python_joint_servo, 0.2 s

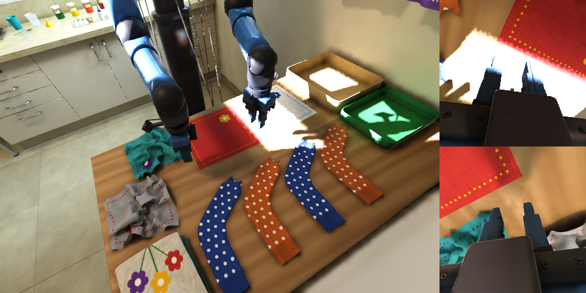R joints -2 21 68 0 -89 -71, 558 -195 74, -1 0 -100, 96 -28 0, 30. L joints -17 24 66 0 -90 -55, 555 69 90, 0 0 -100, -95 -30 0, 30. Torso joints 804. Base. Camera 992 -231 601, -60 21 -77, 42 90 -8
right.servo_j([-0.043, 0.363, 1.182, -0.001, -1.551, -1.244])
right.gripper.move(0.030)
left.servo_j([-0.298, 0.412, 1.157, 0.002, -1.570, -0.967])
left.gripper.move(0.030)
torso.move(0.804)
base.move(0.000, 0.000, 0.000)

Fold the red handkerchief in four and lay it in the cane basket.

right.servo_j([-0.080, 0.376, 1.145, -0.003, -1.518, -1.347])
left.servo_j([-0.306, 0.441, 1.069, 0.001, -1.512, -1.099])
